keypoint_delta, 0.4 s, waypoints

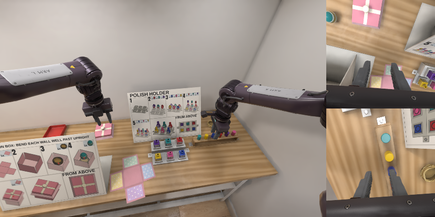R 274 584 433, -1 100 -1, -2 1 100, 34. L -283 486 434, 0 100 0, 95 0 31, 40. Base. Camera 699, 0 68 74, 100 0 0

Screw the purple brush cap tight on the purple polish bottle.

R581503533536499515465499487 L500500500 B500500500
